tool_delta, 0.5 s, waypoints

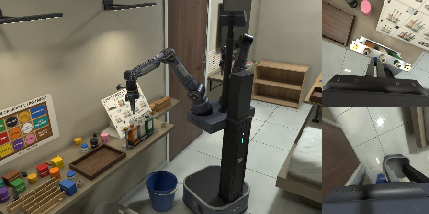R 579 785 2449, 0 100 0, 59 0 -80, 55. L -197 738 1611, 1 100 1, 30 -1 95, 6. Base. Camera 982, -1 41 91, 100 2 0

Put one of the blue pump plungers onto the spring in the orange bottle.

R500500500 L500462531501500493494 B500500500
